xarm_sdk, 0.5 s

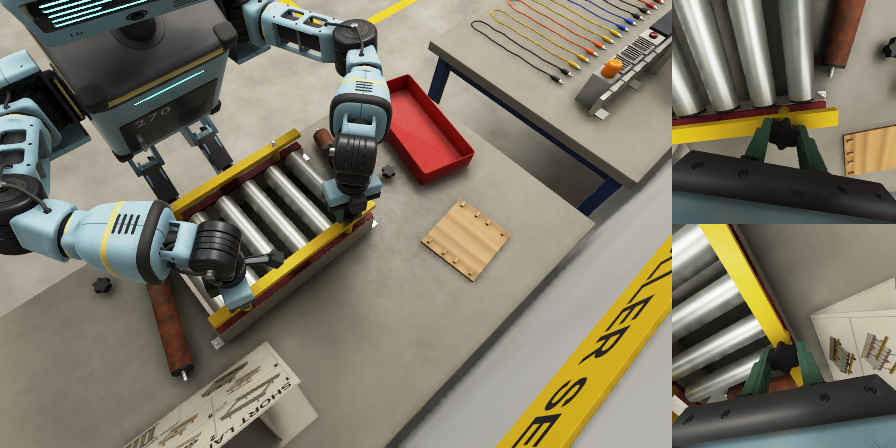R 615 -145 950, 0 0 -100, 97 -24 0, 33. L 614 143 951, 0 0 -100, 35 94 0, 33. Base. Camera 922 -191 1716, -35 34 -87, 65 76 3
right.set_servo_cartesian([615.1, -145.3, 950.4, 179.8, 0.2, 75.9])
right.set_gripper_position(258)
left.set_servo_cartesian([614.3, 143.5, 950.6, 180.0, 0.0, 159.6])
left.set_gripper_position(258)
base.move(0.0, 0.0, 0.0)

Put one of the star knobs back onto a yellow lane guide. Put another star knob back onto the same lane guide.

right.set_servo_cartesian([614.5, -145.9, 946.4, 180.0, 0.5, 75.8])
right.set_gripper_position(405)
left.set_servo_cartesian([614.2, 143.5, 945.7, 179.5, 0.2, 159.5])
left.set_gripper_position(405)
base.move(0.1, 0.0, 0.0)
